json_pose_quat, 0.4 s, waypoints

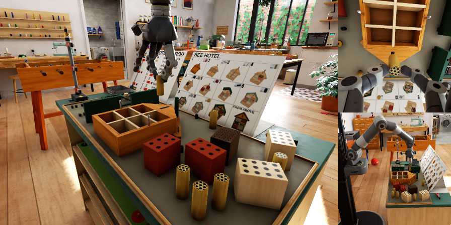R 618 132 206, 2 6 -100, 10 99 6, 22, tips 0 -23 176, 30 110 168, 0 22 178, -30 110 168. Camera 186 -328 309, 67 65 -36, 69 -72 0
{"arm": {"position": [0.618, 0.132, 0.206], "rotation": [0.009, 0.050, 0.998, 0.031], "gripper": 0.022, "thumb": [0.000, -0.023, 0.176], "index": [0.030, 0.110, 0.168], "middle": [0.000, 0.022, 0.178], "ring": [-0.030, 0.110, 0.168]}}

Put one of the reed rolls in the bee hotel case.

{"arm": {"position": [0.531, 0.125, 0.186], "rotation": [0.003, 0.050, 0.998, 0.038], "gripper": 0.006, "thumb": [0.000, -0.020, 0.175], "middle": [0.000, 0.018, 0.177], "ring": [-0.030, 0.111, 0.168]}}
